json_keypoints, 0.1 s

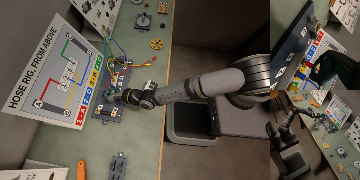R 680 33 893, 56 -71 -43, 79 61 1, 0, tips 14 30 90, 16 44 91, 6 38 52. Base. Camera 538 267 1476, 2 -38 -92, -100 -9 1
{"arm": {"points": [613.2, 118.5, 944.0, 672.0, 26.8, 892.8, 687.9, 39.1, 893.0], "thumb": [14.3, 30.4, 89.8], "index": [15.8, 44.4, 91.4], "middle": [5.7, 37.8, 52.4]}, "base": [0.0, 0.0, 0.000]}

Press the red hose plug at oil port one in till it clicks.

{"arm": {"points": [611.6, 119.5, 934.2, 669.9, 27.8, 882.3, 685.7, 40.0, 882.2], "thumb": [15.7, 36.0, 87.2], "index": [17.6, 38.1, 87.8], "middle": [5.7, 37.8, 52.3]}}
